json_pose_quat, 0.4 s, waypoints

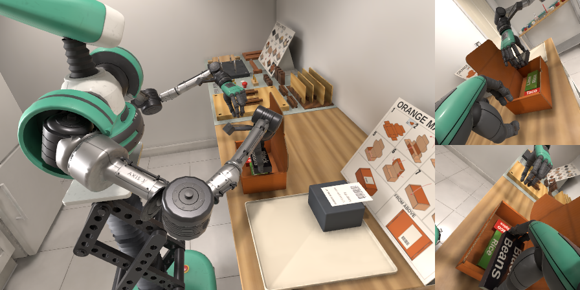R 456 -13 1002, 0 0 -100, 4 100 0, 96, tips 15 -16 121, 21 106 124, 4 104 125, -12 104 122, -30 122 87. L 433 276 1024, 15 -38 -91, -33 85 -41, 36, tips 15 -21 124, 24 -73 125, 6 -73 125, -10 -40 66, -21 -39 59. Base. Camera 321 -757 1549, 1 84 -54, 99 -9 -12
{"right": {"position": [0.456, -0.013, 1.002], "rotation": [0.001, -0.018, -1.000, 0.001], "gripper": 0.096, "thumb": [0.015, -0.016, 0.121], "index": [0.021, 0.106, 0.124], "middle": [0.004, 0.104, 0.125], "ring": [-0.012, 0.104, 0.122], "little": [-0.030, 0.122, 0.087]}, "left": {"position": [0.433, 0.276, 1.024], "rotation": [0.038, -0.181, 0.961, -0.204], "gripper": 0.036, "thumb": [0.015, -0.021, 0.124], "index": [0.024, -0.073, 0.125], "middle": [0.006, -0.073, 0.125], "ring": [-0.010, -0.040, 0.066], "little": [-0.021, -0.039, 0.059]}, "base": [0.000, 0.000, 0.000]}

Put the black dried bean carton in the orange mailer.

{"right": {"position": [0.461, 0.062, 0.975], "rotation": [-0.001, -0.018, -1.000, -0.001], "gripper": 0.091, "thumb": [0.014, -0.011, 0.122], "index": [0.021, 0.096, 0.127], "middle": [0.004, 0.102, 0.125], "ring": [-0.011, 0.101, 0.122], "little": [-0.029, 0.122, 0.087]}, "left": {"position": [0.433, 0.276, 1.025], "rotation": [0.038, -0.181, 0.961, -0.205], "gripper": 0.037}}
